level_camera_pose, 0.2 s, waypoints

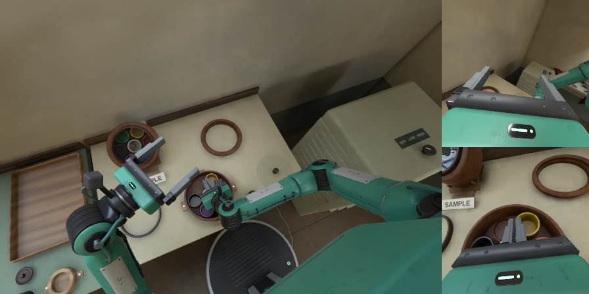R -35 816 206, -41 61 68, 86 2 50, 4. L -90 428 166, 68 7 73, 73 -14 -67, 110. Camera 871, 3 91 41, 100 -3 0
R491704302459561568586502550004 L478607292568507573573486433110

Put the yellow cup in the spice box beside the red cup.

R491704302459561568586502550014 L478607292568507573573487433110
